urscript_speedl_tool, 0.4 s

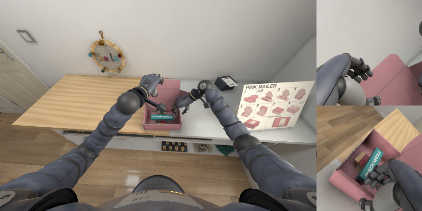R 139 549 397, 0 100 -1, -100 0 -9, 28, tips 15 25 124, 21 68 125, 4 69 125, -12 69 122, -28 71 109. L 1 345 400, 25 79 56, -32 61 -73, 42, tips 15 -18 125, 21 -75 125, 4 -76 126, -13 -76 121, -27 -78 109. Base. Head 0 50. Camera 632, 0 77 64, 100 0 0

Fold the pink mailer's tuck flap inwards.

speedl(in_tool([-0.029, -0.001, 0.052, 0.00, -0.01, 0.00]), a=5) # right
rq_move(181) # right
set_thumb([0.000, 0.000, 0.000]) # right
set_index([0.000, 0.000, 0.000]) # right
set_middle([0.000, 0.000, 0.000]) # right
set_ring([0.000, 0.000, 0.000]) # right
set_little([0.000, 0.000, 0.000]) # right
speedl(in_tool([0.087, -0.158, 0.086, -0.27, -0.30, -0.46]), a=5) # left
rq_move(141) # left
set_thumb([0.000, 0.000, 0.000]) # left
set_index([0.000, 0.000, 0.000]) # left
set_middle([0.000, 0.000, 0.000]) # left
set_ring([0.000, 0.000, 0.000]) # left
set_little([0.000, 0.000, 0.000]) # left
set_base([0.000, 0.000, 0.000])
set_head([0.00, 0.00])
